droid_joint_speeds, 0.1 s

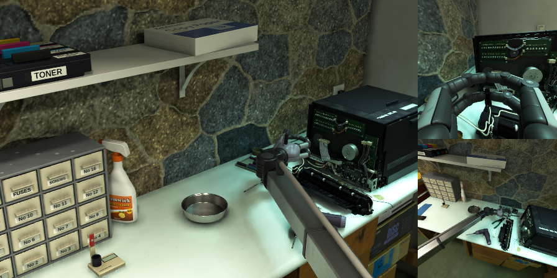R joints 77 307 318 90 46 1, 173 -1281 159, -54 -84 1, -84 54 -1, 0, tips 18 -8 130, 18 5 130, -18 12 130, -18 -11 130. Torso joints 628. Camera 428 436 860, 4 -93 -38, -100 -5 1

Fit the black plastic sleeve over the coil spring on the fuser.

[0.00, 0.000, 0.000, 0.00, 0.00, 0.00, 1.00, 0.000, 0.000, 0.000, 0.000, 0.000, 0.000, 0.000, 0.000, 0.000, 0.000, 0.000, 0.000, 0.100]
